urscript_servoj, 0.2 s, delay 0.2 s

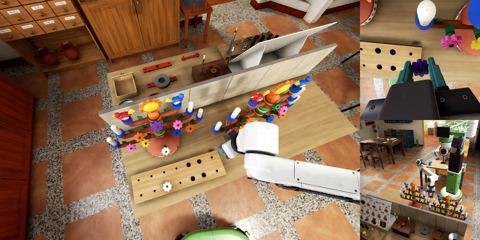R joints 79 61 -137 135 30 -77 46, 632 -1 140, 16 8 -98, 45 -89 0, 34. Torso joints 599. Base. Head -6 65. Camera 502 189 717, 42 -4 -91, -10 -99 0
servoj([1.3826, 1.0670, -2.3878, 2.3635, 0.5195, -1.3381, 0.8114])
rq_move(163)
set_torso([0.599])
set_base([0.000, 0.000, 0.0000])
set_head([-0.1012, 1.1384])

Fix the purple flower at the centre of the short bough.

servoj([1.6299, 1.2701, -2.3825, 2.3720, 0.5784, -1.0142, 0.5641])
rq_move(179)
set_base([0.000, 0.000, 0.0001])
set_head([-0.0989, 1.1383])
